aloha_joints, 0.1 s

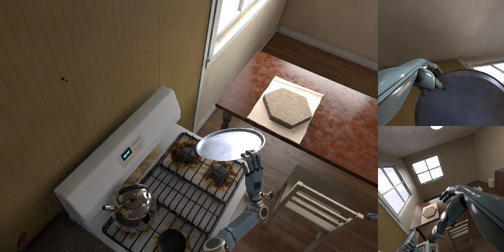R joints 106 44 -14 97 55 -113 103, 481 -48 715, 31 78 -55, 92 -38 -1, 108, tips 16 23 126, 25 155 127, 7 155 127, -11 156 122, -28 156 103. L joints 50 22 -33 45 -92 -81 109, 705 332 309, 61 79 -10, -6 -8 -99, 0, tips 20 -86 124, 25 -102 125, 7 -98 127, -12 -99 123, -20 -66 84. Torso joints 508. Camera -59 264 1351, 56 28 -78, 53 -85 8
[0.875, 0.382, -0.577, 0.788, -1.598, -1.417, 1.908, 0.00, 0.020, -0.086, 0.124, 0.025, -0.102, 0.125, 0.007, -0.098, 0.127, -0.012, -0.099, 0.123, -0.020, -0.066, 0.084, 1.848, 0.770, -0.248, 1.695, 0.968, -1.973, 1.804, 1.00, 0.016, 0.023, 0.126, 0.025, 0.155, 0.127, 0.007, 0.155, 0.127, -0.011, 0.156, 0.122, -0.028, 0.156, 0.103, 0.508]

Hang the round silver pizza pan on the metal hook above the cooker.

[0.893, 0.361, -0.601, 0.703, -1.606, -1.440, 1.966, 0.00, 0.021, -0.094, 0.120, 0.024, -0.094, 0.122, 0.007, -0.093, 0.125, -0.012, -0.097, 0.123, -0.020, -0.066, 0.084, 1.807, 0.735, -0.211, 1.723, 0.926, -2.000, 1.791, 1.00, 0.016, 0.023, 0.126, 0.025, 0.155, 0.127, 0.007, 0.155, 0.127, -0.011, 0.156, 0.122, -0.028, 0.156, 0.103, 0.527]
